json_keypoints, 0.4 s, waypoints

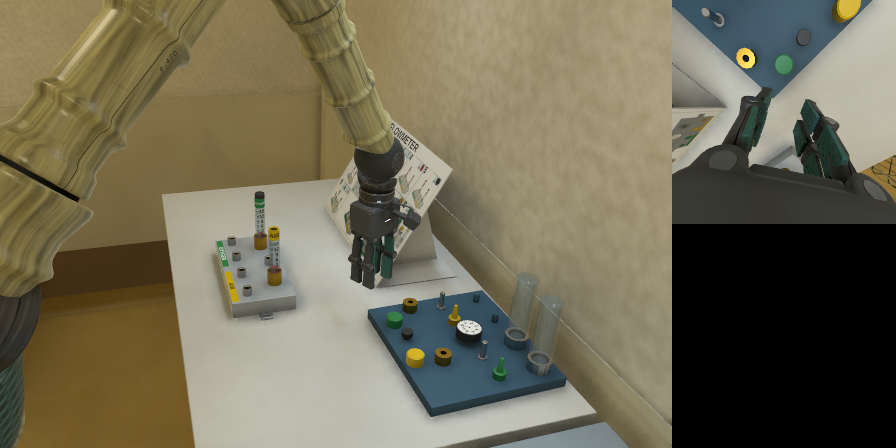R 756 -249 125, 0 0 -100, -100 9 0, 40. Base. Camera -102 -822 743, 71 54 -45, 62 -78 3
{"arm": {"points": [755.6, -249.7, 245.1, 785.2, -251.9, 125.1, 725.9, -246.8, 125.1]}, "base": [0.0, 0.0, 0.000]}

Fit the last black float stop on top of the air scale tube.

{"arm": {"points": [743.7, -343.0, 210.4, 771.7, -352.5, 90.3, 715.0, -334.0, 90.4]}}
